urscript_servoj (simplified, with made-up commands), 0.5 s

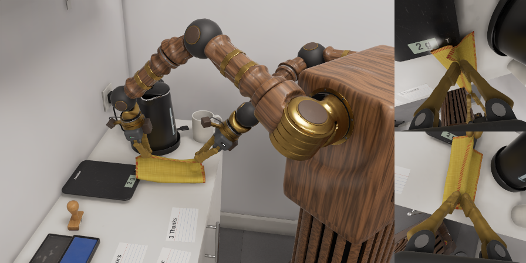R joints 86 -7 70 92 41 50 -107, 416 217 808, 43 52 -74, 77 -64 1, 1. L joints 115 1 -29 78 51 -57 -1, 523 348 816, -1 -26 -97, 76 -63 16, 1. Torso joints 333. Camera -390 796 1503, 70 -49 -52, -58 -82 0
right: servoj([1.5029, -0.1257, 1.2193, 1.6126, 0.7176, 0.8758, -1.8666])
right: rq_move(252)
left: servoj([2.0078, 0.0215, -0.5127, 1.3614, 0.8834, -0.9983, -0.0219])
left: rq_move(253)
set_torso([0.333])

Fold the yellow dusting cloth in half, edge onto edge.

right: servoj([1.4290, -0.0685, 1.1557, 1.5221, 0.6634, 0.7567, -1.9013])
right: rq_move(248)
left: servoj([1.8610, 0.0274, -0.4498, 1.1825, 0.9192, -0.9698, 0.0361])
left: rq_move(255)
set_torso([0.335])
